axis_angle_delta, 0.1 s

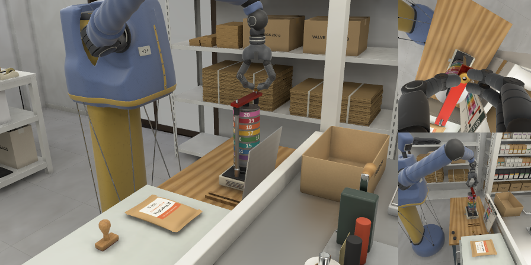R 720 -50 1130, 0 -1 -100, 93 36 0, 10, tips 0 -19 159, 15 14 161, -15 13 160. Base. Camera 1409 -1474 1556, -53 77 -36, 83 55 -4

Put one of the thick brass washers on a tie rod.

position: 0.0 0.0 -0.5; gripper: 0.0; thumb: 0.0 0.5 -0.3; index: 0.0 -0.4 -0.2; middle: 0.0 -0.3 -0.2
base: 0.0 0.0 0.0
